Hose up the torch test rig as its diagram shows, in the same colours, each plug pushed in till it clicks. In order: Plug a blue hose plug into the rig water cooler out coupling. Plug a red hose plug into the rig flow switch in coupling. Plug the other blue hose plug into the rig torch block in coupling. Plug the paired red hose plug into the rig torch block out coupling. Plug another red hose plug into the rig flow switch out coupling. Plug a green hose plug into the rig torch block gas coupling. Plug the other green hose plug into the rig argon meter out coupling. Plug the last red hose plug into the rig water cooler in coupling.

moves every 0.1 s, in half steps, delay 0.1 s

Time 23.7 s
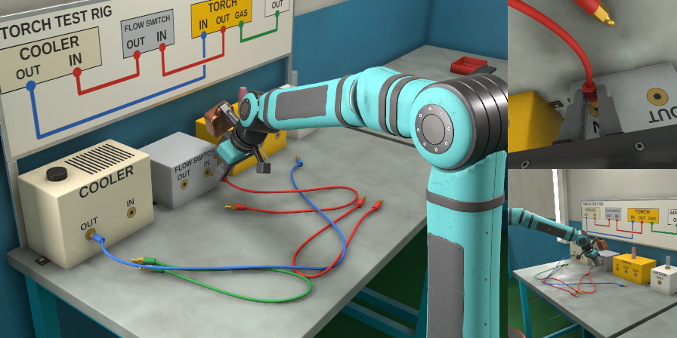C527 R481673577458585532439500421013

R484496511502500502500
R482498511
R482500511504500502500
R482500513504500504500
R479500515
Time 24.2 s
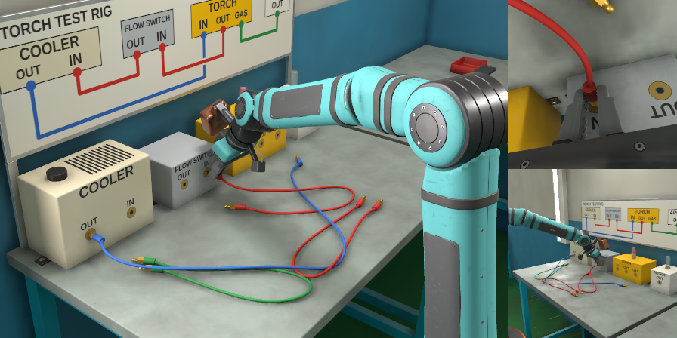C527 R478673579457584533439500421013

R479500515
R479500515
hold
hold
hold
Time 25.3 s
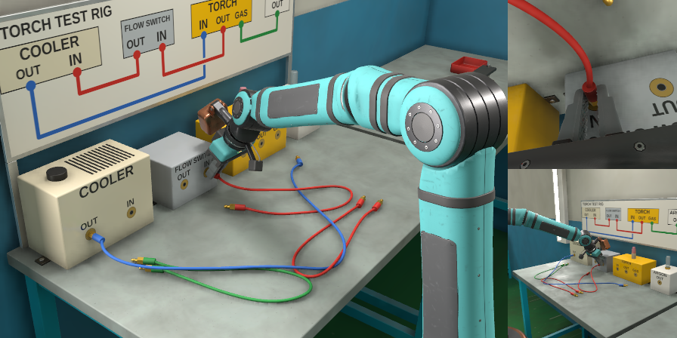C527 R477673580457584533439500421013

hold
R502496496
R502496496500500500500
hold
hold
R504496496500500500519
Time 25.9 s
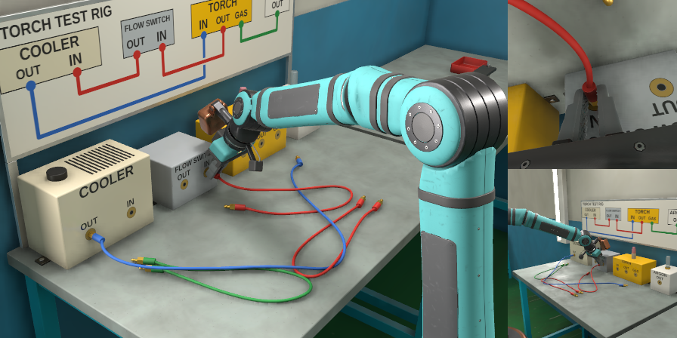C527 R477673580457584533439500421013

hold
hold
hold
R500496498
R508480492500500498500
R518460487500502498500
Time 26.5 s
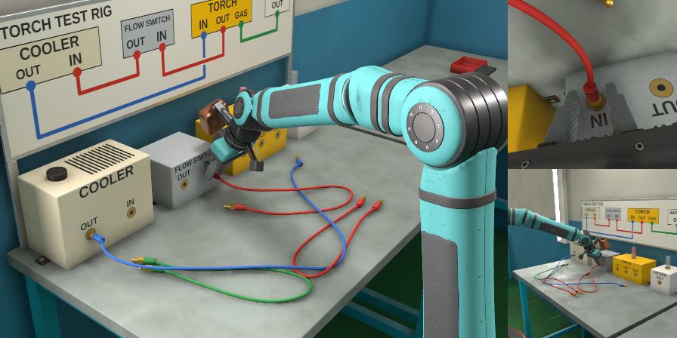C527 R477673580457584533439499421032

R546440498500510498500
R573432517500522500500
R604444550500536500500
R625464579500550502500
R639486597500558500500
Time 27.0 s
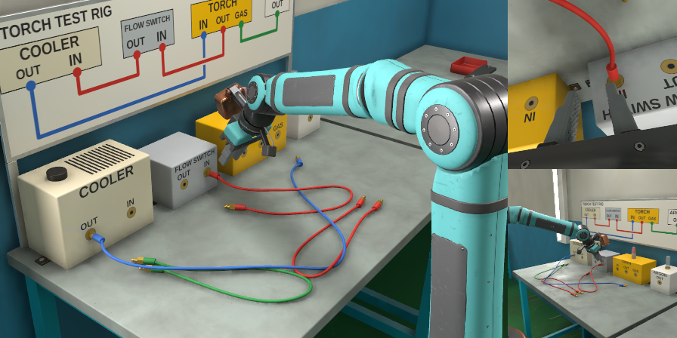C527 R489663583462585537430500429032

R644504607502562500500
R646520609502564500500
R644532607502564500500
R638540601502560500500
R629546595502556498500
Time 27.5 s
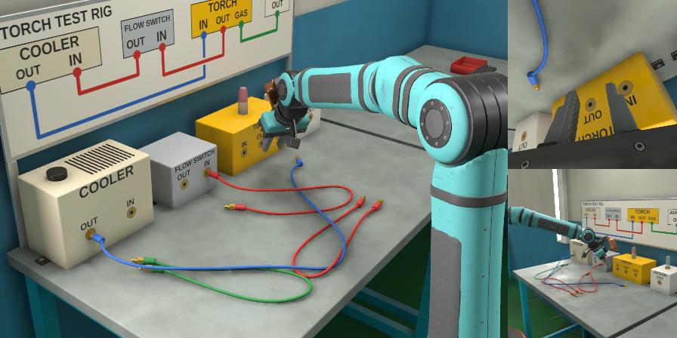C527 R516665604479584549407499463032

R607540578502546498500
R584532559502536498500
R553520536502522498500
R529508519
R512502506
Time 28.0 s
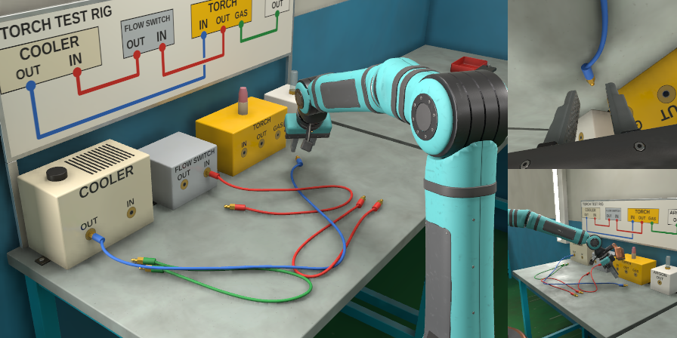C527 R534672618493584554401499488032

hold
R502498498500502500500
hold
hold
hold
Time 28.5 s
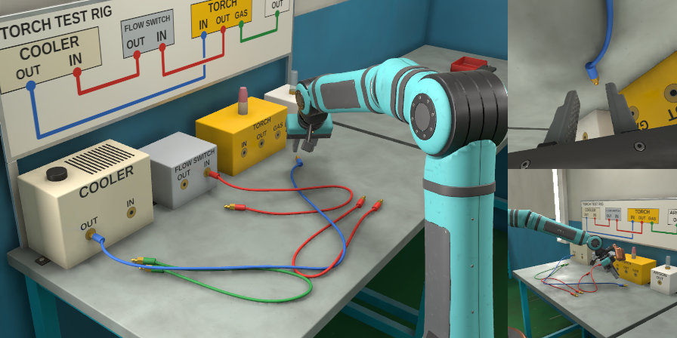C527 R534672618494584554401500490032

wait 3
R500498498
hold
hold
R498512506500498500500
R495528516500496500500
R495546526
R495554530502496500500
R497552526
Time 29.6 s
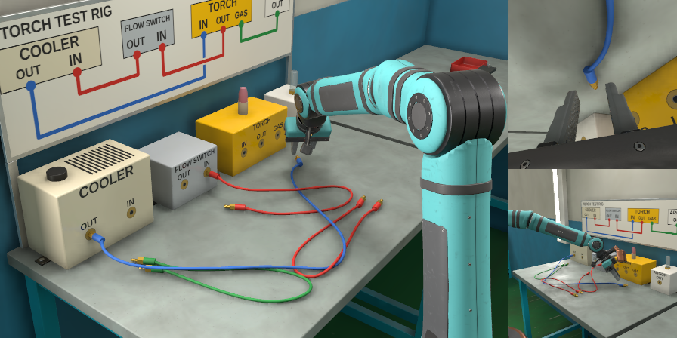C527 R533676620494584554401500488032

R497544522
R499528514
R500514506500500500500
hold
R502498498500500500468
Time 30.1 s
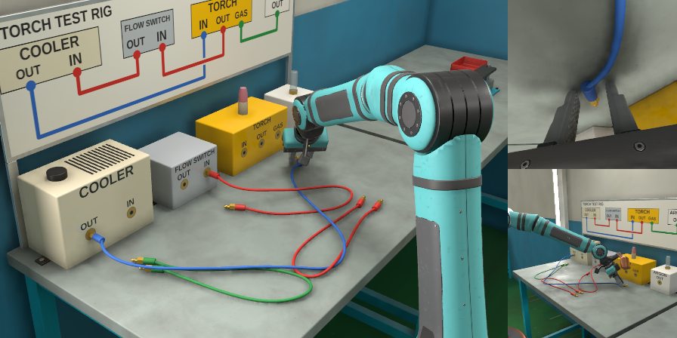C527 R533685624493584554401500487032

R502496498
hold
hold
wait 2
R500478494
R500456488500498500500
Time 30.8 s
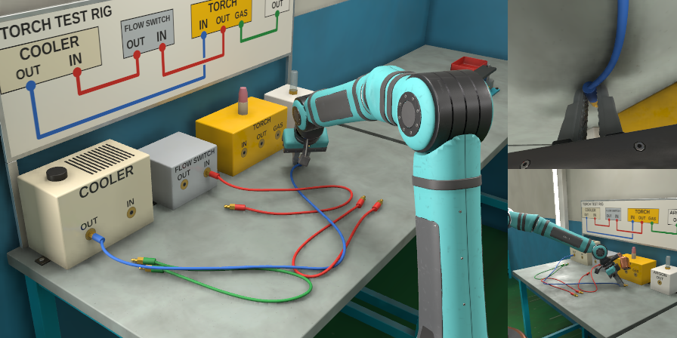C527 R533685624493584554401500487013

R495426474500492500500
R485410459500482500500
R464418445500460500500
R442436430500440500500
R427464423500424502500
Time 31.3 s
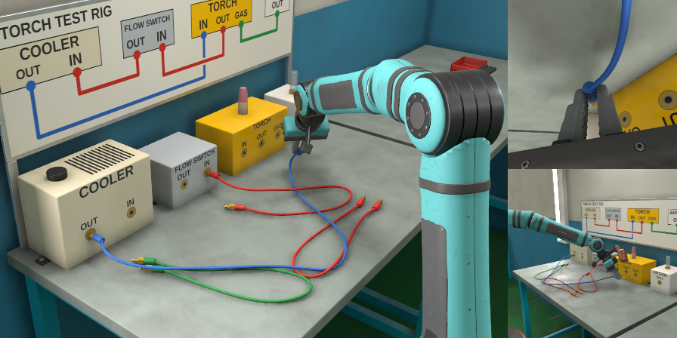C527 R531673620489584553402500479013

R419482419500418502500
R417498421500418502500
R418508429500422502500
R424514455500438502500
R431516482500456502500
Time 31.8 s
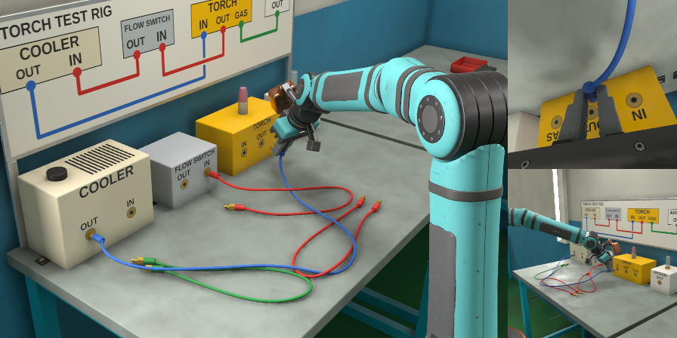C527 R516669605465584541425501434013

R442514506
R453510516
R471504515
R484502507
hold
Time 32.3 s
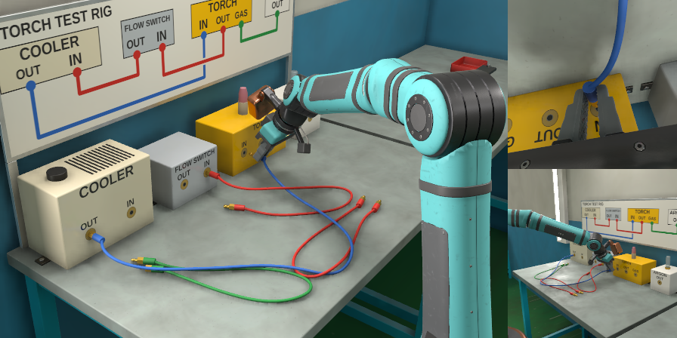C527 R505673605457584533439500421013

hold
hold
hold
R498498502
R494498506
R488498510
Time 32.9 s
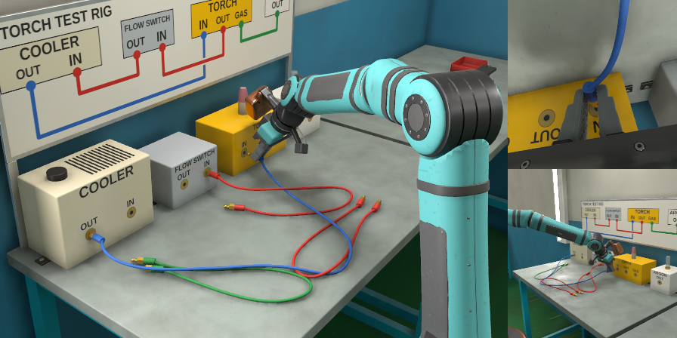C527 R503673605457584533439500421013

R486498511
R484496511
R484498513502500502500
R484498511
R482500513504500504500
